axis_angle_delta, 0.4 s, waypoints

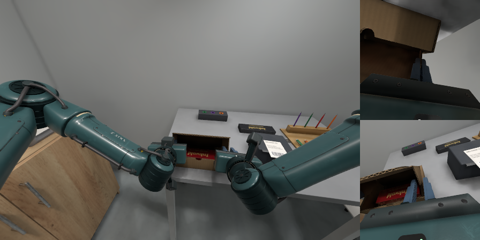R 471 -103 90, 91 0 -40, -2 -100 -5, 18. L 486 92 88, 92 0 -40, -2 100 -4, 2. Base. Camera 118 13 418, 84 12 -52, 15 -99 0

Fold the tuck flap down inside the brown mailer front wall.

right position: -2.3 -2.5 1.4; rotation: -0.64 0.52 0.57 8.8
left position: 0.0 0.1 -0.2; rotation: 0.09 0.99 0.09 0.8; gripper: 0.4
base: 0.0 0.0 0.0
